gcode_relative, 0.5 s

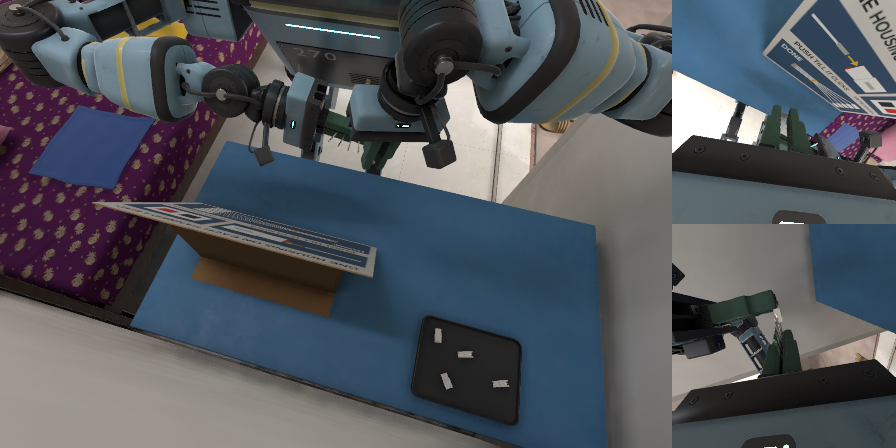R 384 95 280, 4 98 -20, -2 -20 -98, 1. L 430 117 286, 0 -19 -98, 33 -93 18, 10. Base. Camera 738 126 699, -42 -9 -90, -21 98 0

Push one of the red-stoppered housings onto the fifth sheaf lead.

T1 G91 G1 X0.0 Y0.0 Z0.0 A0.0 B0.0 C0.0 S0.1
T2 G91 G1 X-5.5 Y-1.8 Z-0.1 A-0.2 B0.0 C0.2 S0.1
